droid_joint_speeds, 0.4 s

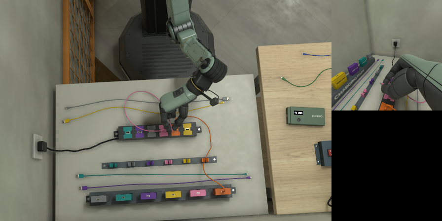R joints -19 13 124 -55 -104 88, 603 -16 981, 61 -9 -78, 1 -99 13, 0, tips 21 47 147, 22 66 149, 8 54 76, -14 51 67. Torso joints 583. Base. Camera 803 -51 2269, -20 1 -98, 5 100 0

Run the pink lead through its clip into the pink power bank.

[0.14, 0.27, -0.91, 0.05, 0.38, 0.86, 1.00, 0.000, 0.000, 0.000, 0.000, 0.000, 0.000, 0.000, 0.000, 0.000, 0.000, 0.000, 0.000, 0.000, 0.000, 0.000, 0.000]
